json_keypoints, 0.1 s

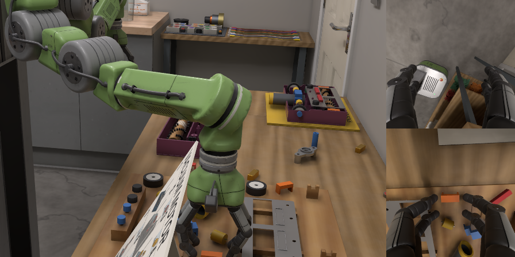R 501 -499 31, 0 0 -100, -100 3 0, 47, tips 19 -32 147, 18 31 146, -18 31 146, -18 -32 147. L 90 528 58, 0 0 -100, 92 39 0, 126, tips 18 74 147, 18 -74 147, -18 -74 147, -18 74 147. Base. Camera 518 -1261 524, -7 93 -35, 99 9 4
{"right": {"points": [501.5, -498.8, 150.5, 534.9, -500.1, 30.5, 467.9, -498.1, 30.5], "thumb": [18.6, -31.6, 146.8], "index": [18.4, 31.4, 146.4], "middle": [-18.4, 31.1, 146.3], "ring": [-18.4, -31.7, 146.5]}, "left": {"points": [90.6, 527.3, 177.9, 157.6, 556.5, 57.9, 23.3, 499.0, 57.9], "thumb": [18.4, 74.0, 146.6], "index": [18.4, -74.1, 146.5], "middle": [-18.4, -74.1, 146.5], "ring": [-18.4, 74.1, 146.5]}, "base": [0.0, 0.0, 0.000]}

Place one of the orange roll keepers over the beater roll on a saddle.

{"right": {"points": [501.4, -498.4, 150.7, 533.9, -499.7, 30.6, 468.8, -497.8, 30.7], "thumb": [18.7, -28.7, 146.8], "index": [18.4, 28.9, 146.4], "middle": [-18.4, 28.7, 146.3], "ring": [-18.4, -29.2, 146.5]}, "base": [-0.1, -0.1, 0.000]}
